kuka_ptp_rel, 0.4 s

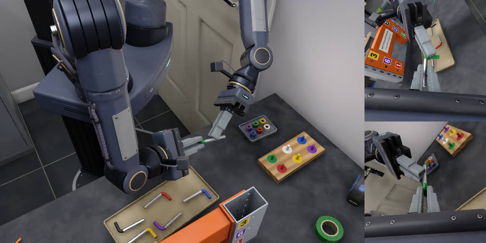R joints 28 36 -26 119 67 73 62, 379 -256 120, 43 82 -38, 44 -56 -70, 7. L joints -11 67 23 89 44 33 8, 413 -221 130, -22 -86 -47, -50 51 -70, 7. Torso joints 536. Camera 520 -758 792, -22 62 -75, 94 33 -1

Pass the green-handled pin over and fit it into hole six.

R: PTP_REL {A1 -0.13, A2 -0.05, A3 0.04, A4 0.03, A5 0.07, A6 -0.11, A7 0.10}
R: GRIP(0.2)
L: PTP_REL {A1 0.44, A2 0.22, A3 0.27, A4 -0.09, A5 0.02, A6 0.16, A7 -0.53}
L: GRIP(28.8)
